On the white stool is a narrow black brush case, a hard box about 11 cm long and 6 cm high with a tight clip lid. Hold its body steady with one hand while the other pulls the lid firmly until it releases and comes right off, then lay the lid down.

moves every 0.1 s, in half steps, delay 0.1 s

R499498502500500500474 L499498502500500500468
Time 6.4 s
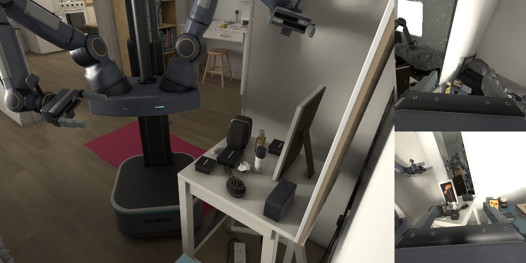C530 R427574415598507482481523405110e351500455 L565525445473507404407473524110e522474522

R504500500499498502500 L494500494501500498500
R514502499498494503500 L487504483505500496500
R533506496494488506500 L476508463511502493500
R548510493491482511500 L464512439519504488500
R561512491491478516500 L455516423523504484500
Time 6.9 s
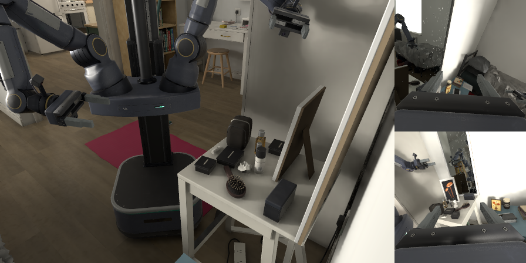C530 R432575414599510488487519403088e353500453 L562526438473514405406476523078e521473522

R569512489490476517500 L450518415526504483500
R573514490487472518500 L447518411527504481500
R574514488487472518500 L447520411527504481500
R573514487487472518500 L447522411529504482500
R573516487489474519500 L451524413529504482500
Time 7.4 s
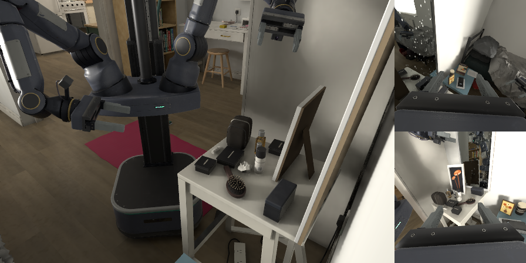C530 R451579410596526511509509401084e366502445 L548532414473542413404486523078e520473522

R570516487490474517500 L463534425527506481500
R570514487488472516500 L476552438527510481500
R570516487487472518500 L493574452527512481500
R570516487487474518500 L507590467527514481500
R570514487487474518500 L514600476529516482500
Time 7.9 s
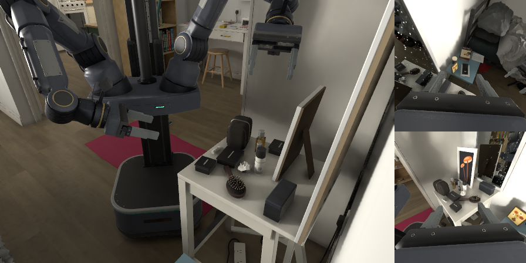C530 R471584406584544531534502406084e386506438 L542547396476567429404496529078e531478509

R569514485488474516500 L517602480529516482500
R566514485488474516500 L517598480529518482500
R566514485488474516500 L517598480528518484500
R566512485488474516500 L518600478529516482500e516558412
R559512486488476516500 L518598478529516482500e509562413
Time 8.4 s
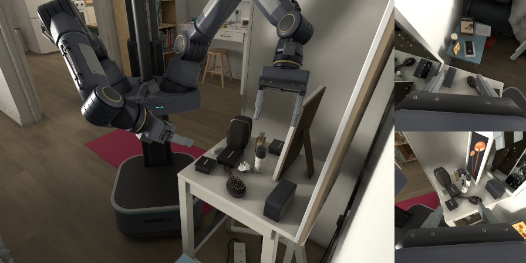C530 R490588402566560545557499418084e410516434 L547575390478587455410501544078e538489487

R545508490491482511500 L518596478529516482500
R529506494494488506500 L518596478529518482500
R514502496497494505500 L517592480526516483500
R504498500499498502500 L516584481523514484500
L514566485520512486500
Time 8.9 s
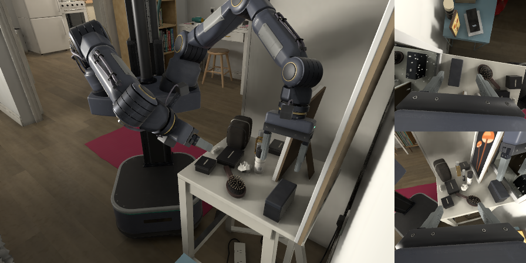C530 R500590399554568549567501426084e426530434 L552602383488598483419501558078e537508464

L508544491514508492500
L505522496507504495500
hold
hold
hold
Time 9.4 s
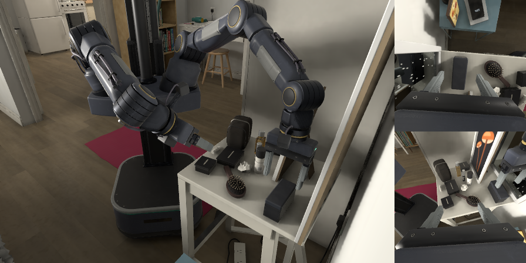C530 R500590399554568549567500426084e426530434 L554611381493600492422500563078e534520454

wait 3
R495498504 L496496502
hold
R496496502 L496496502
hold
hold
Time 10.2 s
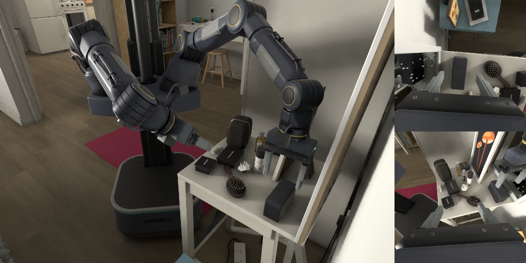C530 R499590400554568549567500426084e425529434 L554610381493599492422500562078e534520454

L499504502
L499512502
L499526502
L497536501
L497542501
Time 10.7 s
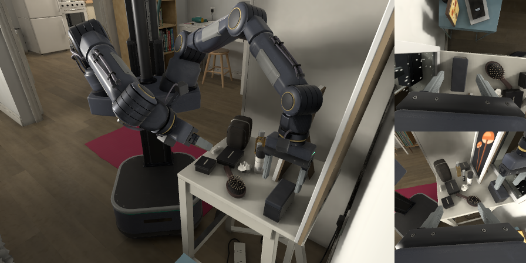C530 R499590400554568549567500426084e425529434 L554615381493599492422500562078e535521453

L499542502500502500500
L498536503
L497524501498500499460
L499516502498500499460
L499508502500500500460
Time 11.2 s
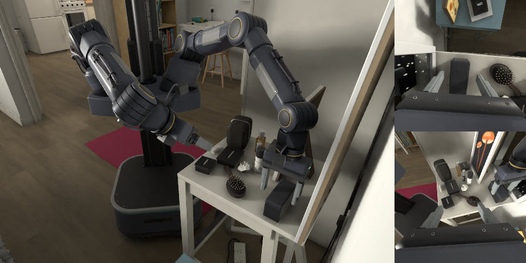C530 R499590400554568549567500426084e425529434 L554624381493599492422500563078e535528451

hold
L496498502500500500460
L499498502500500500460
L499498502500500500490
L499498502498500499490
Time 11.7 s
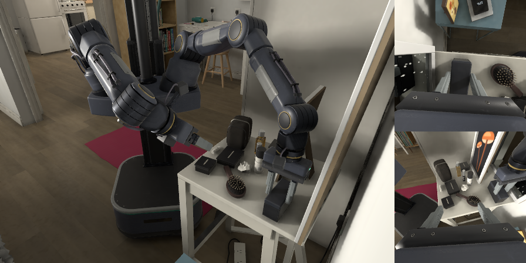C530 R499590400554568549567500426084e425529434 L554625381493599492422499563046e535529451

L499498502498500499490
L499498502500500500500
hold
hold
hold
L497490501
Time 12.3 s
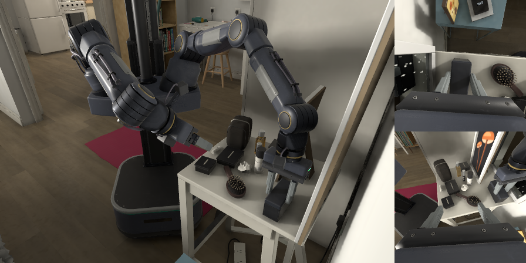C530 R499590400554568549567500426084e425529434 L554625381493599492422500563046e535528451

L496480502
L492466507497500501500
L483456513494502506500
L467448525488504512500
L454446536484506516500e527434557
